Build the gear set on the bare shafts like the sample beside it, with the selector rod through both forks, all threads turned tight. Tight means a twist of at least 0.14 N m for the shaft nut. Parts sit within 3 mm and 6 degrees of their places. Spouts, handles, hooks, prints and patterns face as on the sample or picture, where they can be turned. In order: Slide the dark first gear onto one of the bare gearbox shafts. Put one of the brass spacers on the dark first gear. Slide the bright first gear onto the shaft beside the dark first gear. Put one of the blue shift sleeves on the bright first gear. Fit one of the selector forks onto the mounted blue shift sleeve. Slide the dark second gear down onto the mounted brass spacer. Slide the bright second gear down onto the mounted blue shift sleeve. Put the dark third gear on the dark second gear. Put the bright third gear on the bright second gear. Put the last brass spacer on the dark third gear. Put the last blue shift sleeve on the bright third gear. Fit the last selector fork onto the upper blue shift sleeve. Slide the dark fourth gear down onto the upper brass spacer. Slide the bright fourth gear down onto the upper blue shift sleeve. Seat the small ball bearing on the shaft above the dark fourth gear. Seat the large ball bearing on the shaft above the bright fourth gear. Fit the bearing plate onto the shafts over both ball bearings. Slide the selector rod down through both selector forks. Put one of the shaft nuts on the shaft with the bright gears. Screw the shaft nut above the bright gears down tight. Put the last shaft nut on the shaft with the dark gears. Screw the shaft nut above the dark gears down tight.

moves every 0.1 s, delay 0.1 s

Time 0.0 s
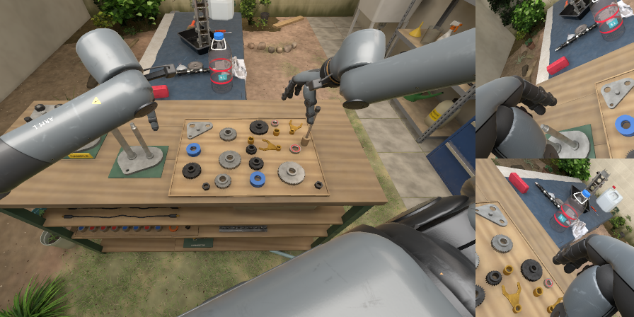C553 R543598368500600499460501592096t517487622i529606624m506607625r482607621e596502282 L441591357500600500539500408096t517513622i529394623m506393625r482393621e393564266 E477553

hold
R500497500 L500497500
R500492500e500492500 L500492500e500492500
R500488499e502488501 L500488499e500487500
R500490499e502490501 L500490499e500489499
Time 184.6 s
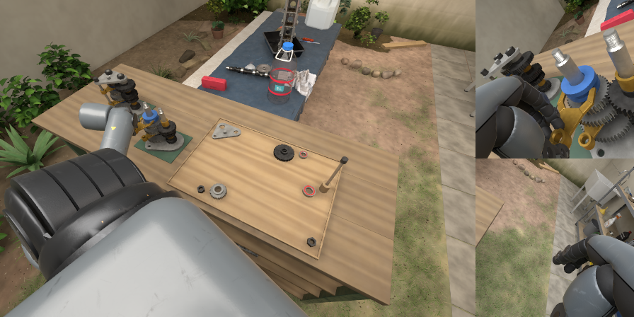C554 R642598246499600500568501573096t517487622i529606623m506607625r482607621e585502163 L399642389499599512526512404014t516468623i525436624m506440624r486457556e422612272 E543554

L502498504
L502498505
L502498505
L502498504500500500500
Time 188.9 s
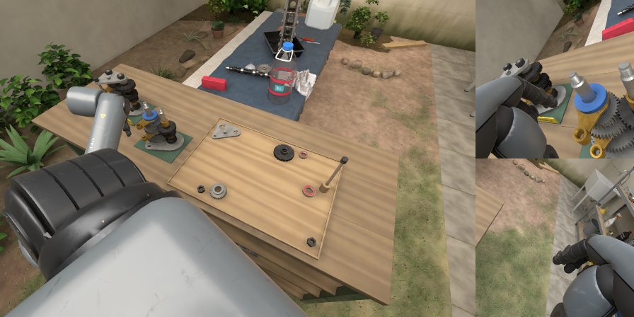C554 R642598246499600500568501573096t517487622i529606623m506607625r482607621e585502163 L400629389500599512525511404066t517511622i528401626m506456575r487460567e418609275 E543554

L527468500499510495500t500488501i499507499
L537470500498513493500i499507493
L544474500497515491500i499510487
L547479500497516491500t500499496i499511485
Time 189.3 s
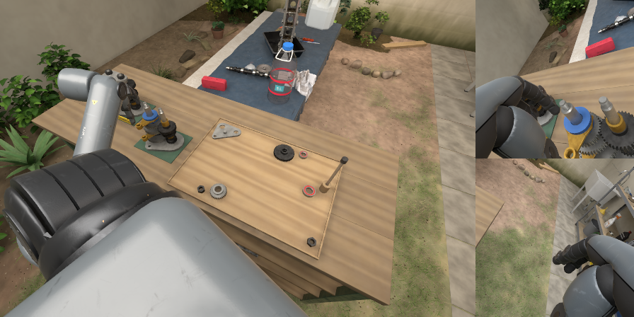C554 R642598246499600500568501573096t517487622i529606623m506607625r482607621e585502163 L411617389508599509513508401047t517497625i527412624m506456575r487460567e416607278 E543554

L550483500496516491500t500495492i500504493
L551486501496516491500t500489484i500503495
L551490501495516492500t500490487i500500499
L552492501495516492500t500495500i500505497m500500499r500500499
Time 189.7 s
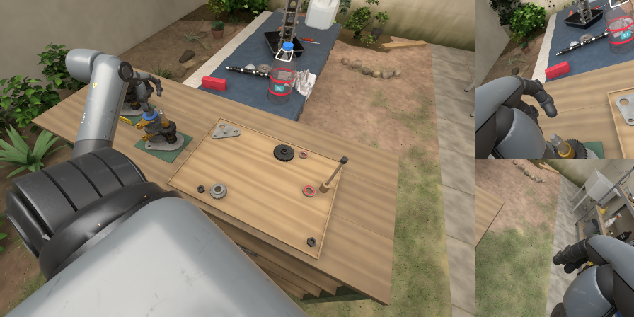C554 R642598246499600500568501573096t517487622i529606623m506607625r482607621e585502163 L433609388522598500490503401035t517490617i527421611m506456575r487460567e416606285 E543554

L553494501495516492500t500503503i500501500m500501500r500500501
L553496501495515493500t500500498i500501499r500500501
L554498500495513494500t501492494i500505498m500500499r500500499
L553500500496509496500t500501497i500499500m500499500r500500499
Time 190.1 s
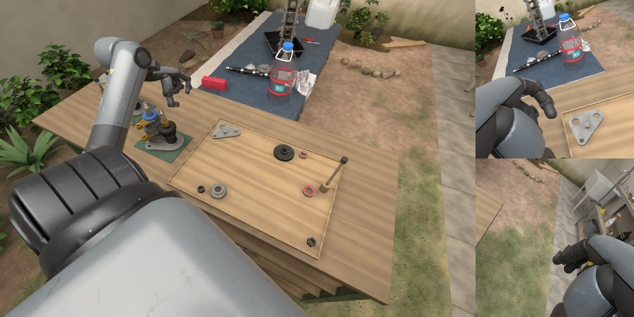C554 R642598246499600500568501573096t517487622i529606623m506607625r482607621e585502163 L457606388530594486466497406030t517487613i527424609m506457575r487460567e419605295 E543554

L554502500497506497500t500502500i500500501
L553504499t499502498i500497501m500500501r500500501
L553506498t500499498
L554509498
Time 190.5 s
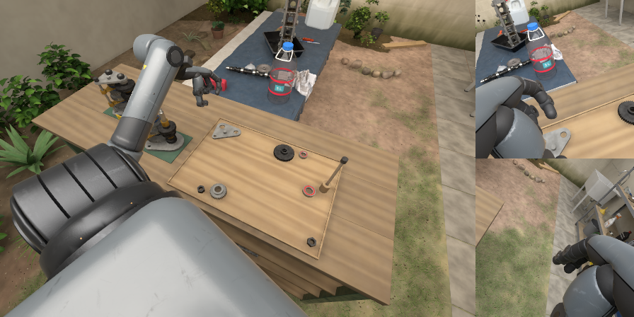C554 R642598246499600499568501573096t517487622i529606623m506607625r482607621e585502163 L481607388533592478456494410029t517485610i527425609m506456575r487460566e426606303 E543554

L553511499
L552515499
L551518499
L549521499
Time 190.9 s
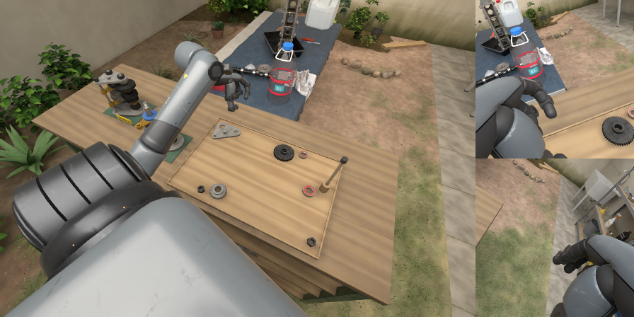C554 R642598246499600499568501573096t517487622i529606623m506607625r482607621e585502163 L505612387533592478456494410027t517484608i527424609m506456575r487460567e434608308 E543554

L548524498
L546528498
L542532499501500500500
L539537499
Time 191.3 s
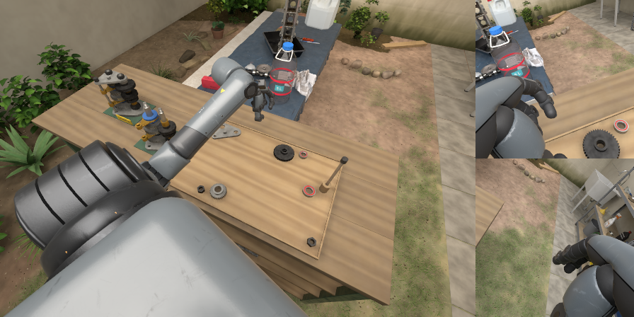C554 R642598246499600499568501573096t517487622i529606623m506607625r482607621e585502163 L526623387533592478456494410027t517484608i527424609m506456575r487460567e445611311 E543554

L535542498
L529545499
L524548499
L518549499
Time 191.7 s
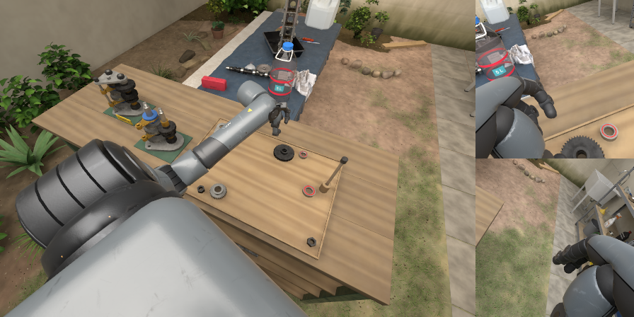C554 R642598246499600500568501573096t517487622i529606623m506607625r482607621e585502163 L542641386533592479456495410027t517484608i527424609m506456575r487460567e455613310 E543554

L512550499
L506544500
L502535500
L500521500
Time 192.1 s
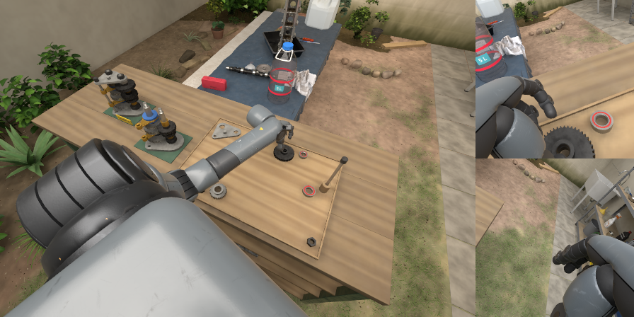C554 R642598246499600500568501573096t517487622i529606623m506607625r482607621e585502163 L548662386533592479456495410027t517484608i527424609m506456575r487460567e461615307 E543554

L499509500500500500500
hold
hold
hold
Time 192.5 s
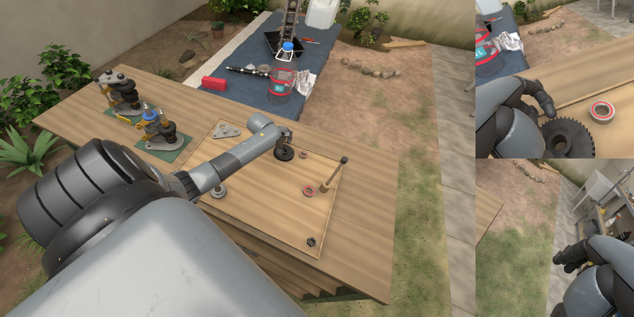C554 R642598246499600500568501573096t517487622i529606623m506607625r482607621e585502163 L549667386533592479456495410027t517484608i527424609m506456575r487460567e463615307 E543554

L500507500
L501514501
L501514501
L500511500
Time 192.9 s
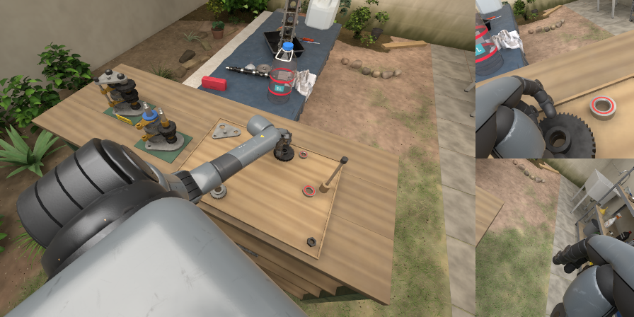C554 R642598246499600500568501573096t517487622i529606623m506607625r482607621e585502163 L549672386533592478456495410027t517484608i527424609m506456575r487460567e464615307 E543554

L500509499
L500506499
L499503500
hold
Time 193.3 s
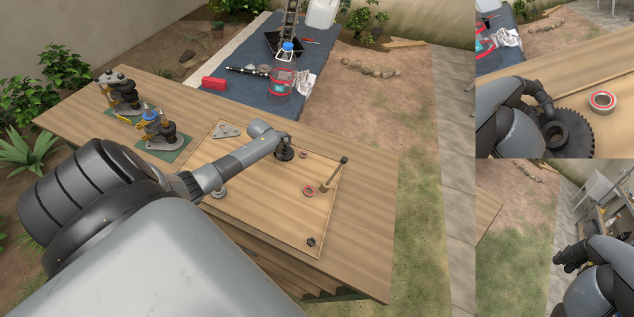C554 R642598246499600500568501573096t517487622i529606623m506607625r482607621e585502163 L549674386533592479456495410027t517484608i527424609m506456575r487460567e465615307 E543554

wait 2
L499503500t500497500i500502500
Lt500491500i499508500
Lt500488500i499512500
Li499511500
Lt499493500i500501500
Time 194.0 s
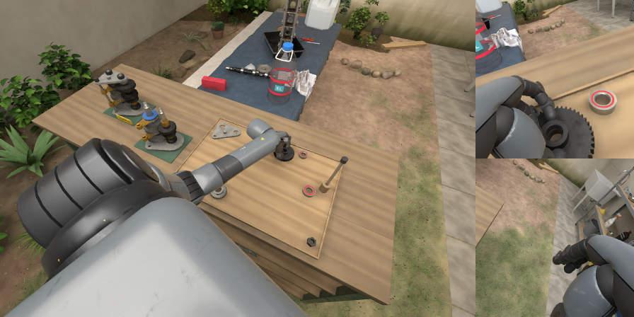C554 R642598246499600500568501573096t517487622i529606623m506607625r482607621e585502163 L549674386533592479456495410017t518477607i526430609m506456575r487460567e465615307 E543554

L499503500t500501499i500504498r500500499
Lt501492496i499513493m500500497r500500497
Lt502483493i498522488
L499500500t502479492i498523487m500500497r500500497
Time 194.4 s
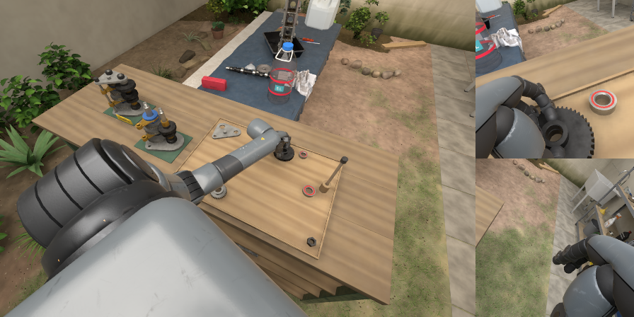C554 R642598246499600500568501573096t517487622i529606623m506607625r482607621e585502163 L549674387533592479456495410015t518476607i526433608m506456574r487460566e465615307 E543554

L498490500t503476491i498525486m500500497r500500497
L497478501500499500500t503476490m500500497r500500497
L491468509501496499500t505475489i498525484m500500497r500500497
L482463516501492500500i498525483m500500497r500500497
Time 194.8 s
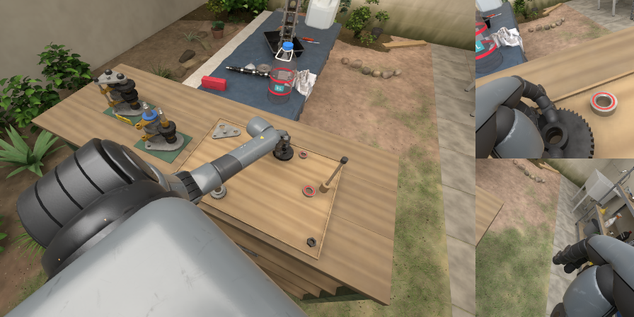C554 R642598245499600499568501573096t517487622i529606623m506607625r482607621e585502163 L548671386533592478457494410014t515475607i526434610m506456570r487460562e463615306 E543554

L473467519500487500500
L468474520500483500500m500500497r500499497
L465479520500482500500
L465479519500482500500t507475488m500500497
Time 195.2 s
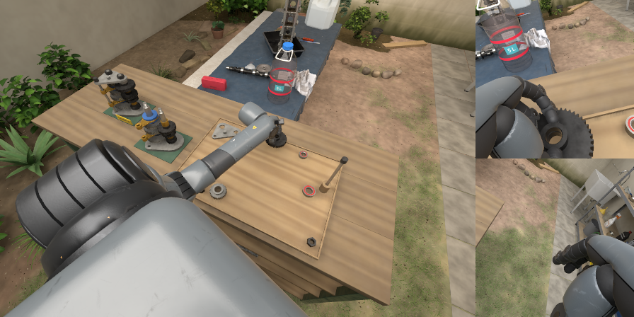C554 R642598245499600499568501573096t517487622i529606623m506607625r482607621e585502163 L538658394536592485475495403013t514475608i526434610m506456567r487459559e459616306 E543554

L463479517500482500500t508475488m500499498r500499499
L463479515501482500500
L462480513501482500500
L461480512500482501500
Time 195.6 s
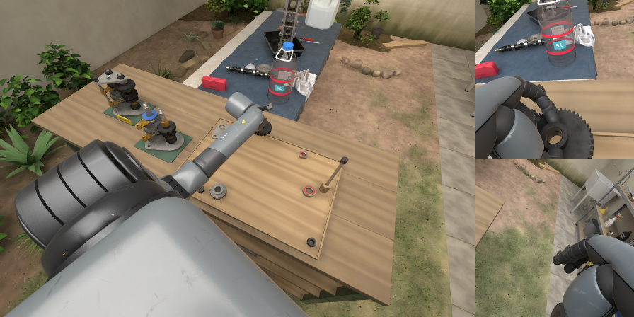C554 R642598245499600499568501573096t517487622i529606623m506607625r482607621e585502163 L521650402539592496502495400014t515475608i526434610m506455564r487458557e455616303 E543554

L460480511500481501500
L461479510500481500500
L461481507500482500500
L460481506500482501500e493499499
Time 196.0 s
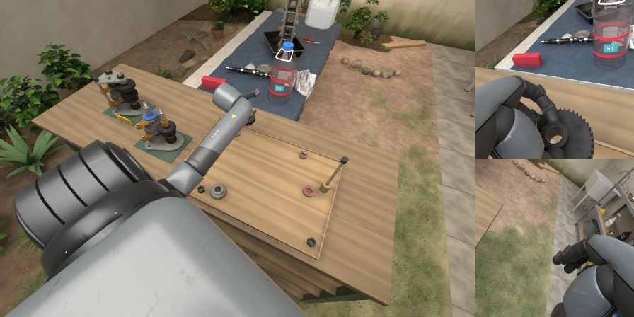C554 R642598245499600499568501573096t517487622i529606623m506607625r482607621e585502163 L502641409539592508534495406014t515475608i526434610m506455564r486458557e453617301 E543554

L460481505500482501500
L460481504500482500500
L459481503501482500500
L460481501500482501500
